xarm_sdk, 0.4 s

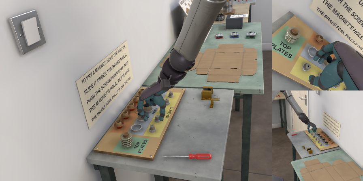R 609 72 52, -1 0 -100, 100 9 -1, 38, tips 15 21 125, 24 73 125, 6 74 125, -10 42 64, -22 40 58. Base. Camera 242 772 554, 46 -77 -44, -88 -44 -15
arm.set_servo_cartesian([609.3, 71.6, 52.1, -179.6, 0.2, 95.2])
arm.set_gripper_position(334)
arm.move_thumb(15.0, 20.7, 124.5)
arm.move_index(23.8, 73.2, 125.4)
arm.move_middle(6.0, 73.6, 124.9)
arm.move_ring(-10.2, 41.7, 64.2)
arm.move_little(-22.0, 39.8, 58.3)
base.move(0.0, 0.0, 0.0)

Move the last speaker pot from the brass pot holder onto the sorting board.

arm.set_servo_cartesian([571.9, -24.8, 63.3, -179.4, 0.2, 95.1])
arm.set_gripper_position(387)
arm.move_thumb(15.1, 17.7, 124.5)
arm.move_index(23.8, 75.9, 125.3)
arm.move_middle(6.0, 76.8, 124.9)
arm.move_ring(-10.2, 40.7, 65.5)
arm.move_little(-20.8, 38.7, 59.6)
base.move(0.2, -0.1, 0.0)
